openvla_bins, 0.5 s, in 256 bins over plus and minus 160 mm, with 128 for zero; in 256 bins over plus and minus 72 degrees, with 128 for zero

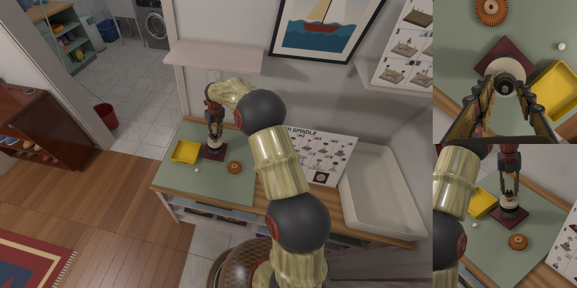R -8 -56 992, 0 61 80, -83 44 -33, 37. Camera 1768, 0 -60 -80

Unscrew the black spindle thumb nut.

128 128 128 128 131 131 36
